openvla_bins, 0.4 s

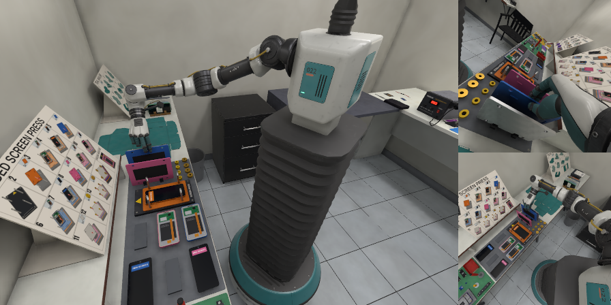R -358 -14 943, 4 90 43, 31 40 -86, 0, tips 16 41 124, 26 53 125, 7 53 125, -10 40 60, -21 39 54. Base. Camera 702, 3 -80 -60

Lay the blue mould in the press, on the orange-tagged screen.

130 75 89 128 128 128 0 128 128 128 128 128 128 128 128 128 128 129 127 128 129 126 128 128 128
